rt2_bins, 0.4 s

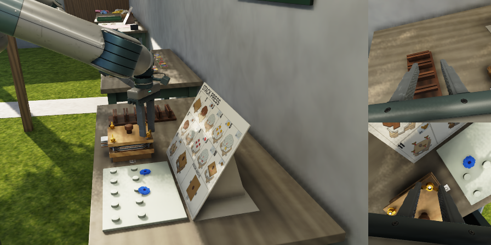R 550 6 105, 0 0 -100, -69 -72 0, 39. L 541 357 184, 76 -7 -64, -9 -100 -1, 50. Base. Camera 451 -1146 596, 19 91 -37, 98 -21 -2

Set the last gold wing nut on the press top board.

0 128 128 128 128 128 128 151 128 128 128 128 128 128 155 128 128 128
